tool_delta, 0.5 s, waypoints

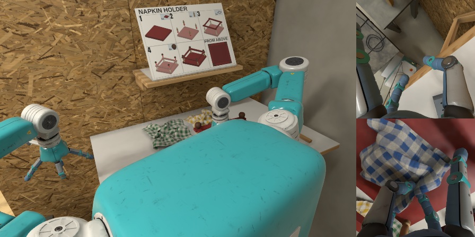R 163 534 731, 16 98 7, -91 18 -37, 0, tips 0 -9 121, 81 0 120, 0 3 121, -60 0 123. L -405 489 560, -8 99 14, -49 -16 85, 39, tips 0 26 123, 96 0 108, 0 -26 123, -96 0 109. Base. Camera 603, -2 49 87, 100 4 0

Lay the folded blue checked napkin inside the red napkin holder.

R500500502500500500500t500486502i504500497m500511501r500500500 L500500500500500500501t500500500i500500500m500500500r500500500 B500500500
